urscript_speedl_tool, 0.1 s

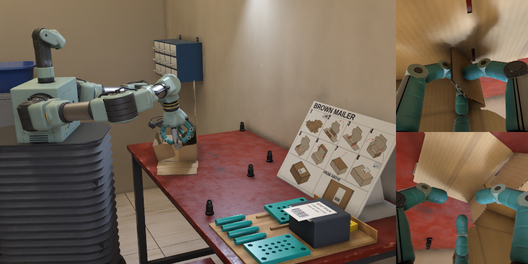R -92 510 1691, 11 98 16, -2 -16 99, 42, tips 0 -30 133, 25 14 133, -24 14 133. L -62 575 1984, 41 91 3, -32 11 94, 0, tips 0 11 128, 4 -4 132, -6 -4 132. Base. Camera 604, -1 26 96, 100 3 0

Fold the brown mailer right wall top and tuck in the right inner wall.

speedl(in_tool([0.008, -0.157, 0.123, 0.03, 0.11, -0.02]), a=5) # right
rq_move(190) # right
set_thumb([0.000, 0.000, 0.000]) # right
set_index([0.000, 0.000, 0.000]) # right
set_middle([0.015, -0.014, 0.009]) # right
speedl(in_tool([0.000, 0.000, 0.000, 0.00, 0.00, 0.00]), a=5) # left
rq_move(232) # left
set_thumb([0.000, 0.000, 0.000]) # left
set_index([0.000, 0.000, 0.000]) # left
set_middle([0.000, 0.000, 0.000]) # left
set_base([0.000, 0.000, 0.00])
